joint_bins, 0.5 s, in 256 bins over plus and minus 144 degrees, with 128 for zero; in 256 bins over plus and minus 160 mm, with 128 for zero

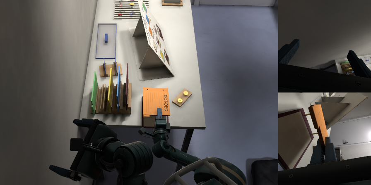R joints 2 25 -5 132 -48 -92 -36, 411 -438 94, 50 -85 -16, 6 -15 99, 5. L joints 162 9 -94 50 100 -99 54, 411 91 651, 85 4 -52, 16 -97 17, 110. Torso joints 266. Base. Camera 99 300 1331, 29 -51 -81, -86 -51 1

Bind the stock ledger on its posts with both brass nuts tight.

126 128 128 127 127 129 130 1 128 128 128 128 128 128 128 255 128 128 128 128
